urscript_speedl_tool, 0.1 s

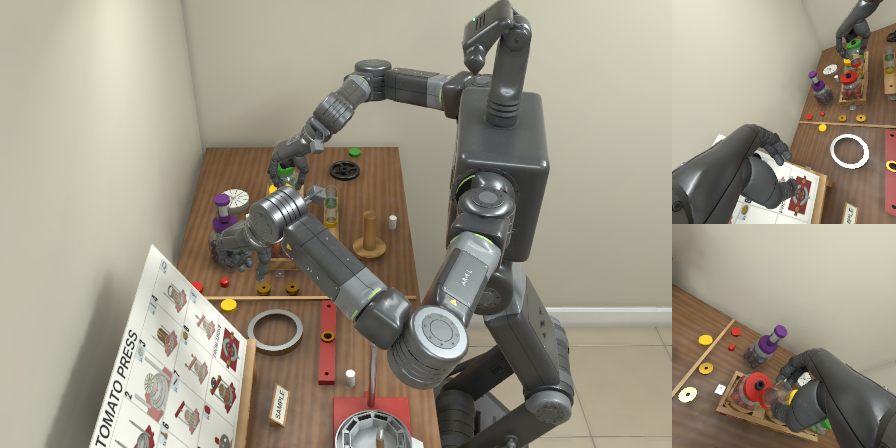R -107 962 1337, 0 100 0, -99 0 16, 23, tips 15 28 124, 24 67 125, 6 66 125, -10 42 57, -22 41 52. L -151 858 928, 0 100 0, 72 0 -70, 26, tips 14 -26 124, 24 -67 125, 6 -67 125, -10 -40 66, -22 -39 60. Base. Camera 1191, 0 63 78, 100 0 0

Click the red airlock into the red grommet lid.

speedl(in_tool([0.030, 0.059, 0.025, -0.04, -0.01, -0.40]), a=5) # right
rq_move(233) # right
set_thumb([0.000, 0.000, 0.000]) # right
set_index([0.000, 0.000, 0.000]) # right
set_middle([0.000, 0.000, 0.000]) # right
set_ring([0.000, 0.000, 0.000]) # right
set_little([0.000, 0.000, 0.000]) # right
speedl(in_tool([-0.003, -0.003, 0.001, 0.00, 0.00, 0.00]), a=5) # left
rq_move(185) # left
set_thumb([0.000, 0.000, 0.000]) # left
set_index([0.000, 0.000, 0.000]) # left
set_middle([0.000, 0.000, 0.000]) # left
set_ring([0.000, 0.000, 0.000]) # left
set_little([0.000, 0.000, 0.000]) # left
set_base([0.000, 0.000, 0.00])
